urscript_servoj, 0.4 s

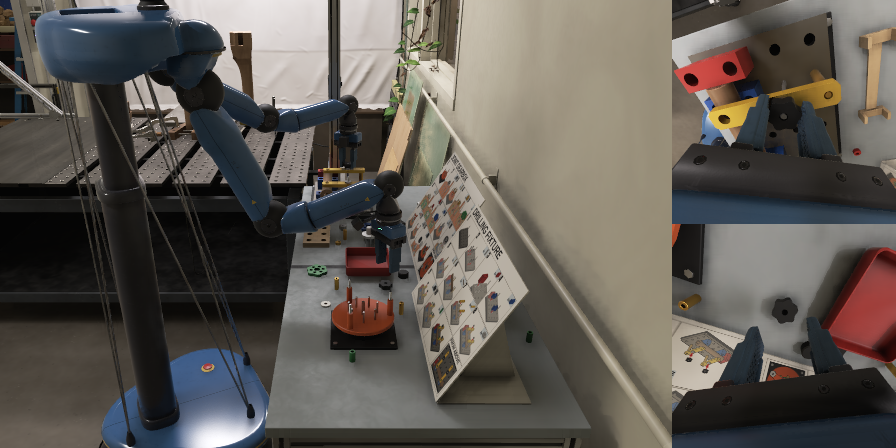R joints 29 19 95 0 -114 -34, 485 -440 80, 2 -1 -100, -8 100 -1, 51. L joints 1 52 47 0 -99 -143, 708 231 128, 0 0 -100, 62 -79 0, 34. Torso joints 690. Base. Camera -221 -1578 798, 40 82 -41, 90 -44 0
servoj([0.5065, 0.3379, 1.6648, 0.0016, -1.9840, -0.5855]) # right
rq_move(118) # right
servoj([0.0248, 0.9085, 0.8142, 0.0007, -1.7218, -2.5018]) # left
rq_move(162) # left
set_torso([0.690])
set_base([0.000, 0.000, 0.0000])

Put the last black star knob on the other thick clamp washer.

servoj([0.5058, 0.3121, 1.5756, -0.0021, -1.8820, -0.5816]) # right
servoj([0.0247, 0.9098, 0.8206, 0.0002, -1.7298, -2.5178]) # left
rq_move(132) # left
set_base([0.000, 0.000, -0.0002])
